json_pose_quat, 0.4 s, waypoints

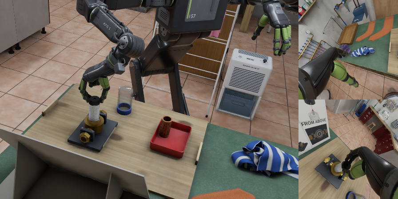R 399 -579 168, 3 1 -100, -49 -87 -2, 25, tips 17 26 124, 24 67 124, 5 66 124, -10 43 56, -22 42 51. L 505 -11 363, 0 0 -100, -100 0 0, 96, tips 15 12 123, 21 -106 124, 4 -106 125, -13 -107 122, -28 -104 102. Base. Camera 1204 -846 777, -71 41 -57, 42 90 12
{"right": {"position": [0.399, -0.579, 0.168], "rotation": [0.010, -0.968, 0.252, -0.011], "gripper": 0.025, "thumb": [0.017, 0.026, 0.124], "index": [0.024, 0.067, 0.124], "middle": [0.005, 0.066, 0.124], "ring": [-0.010, 0.043, 0.056], "little": [-0.022, 0.042, 0.051]}, "left": {"position": [0.505, -0.011, 0.363], "rotation": [0.000, 0.707, -0.707, -0.001], "gripper": 0.096, "thumb": [0.015, 0.012, 0.123], "index": [0.021, -0.106, 0.124], "middle": [0.004, -0.106, 0.125], "ring": [-0.013, -0.107, 0.122], "little": [-0.028, -0.104, 0.102]}, "base": [0.000, 0.000, 0.000]}

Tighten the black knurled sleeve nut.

{"right": {"position": [0.398, -0.581, 0.166], "rotation": [0.009, -0.826, 0.563, -0.007], "gripper": 0.013, "index": [0.024, 0.068, 0.124], "middle": [0.005, 0.067, 0.124], "little": [-0.021, 0.041, 0.051]}, "left": {"position": [0.505, -0.011, 0.364]}, "base": [0.000, 0.000, -0.001]}
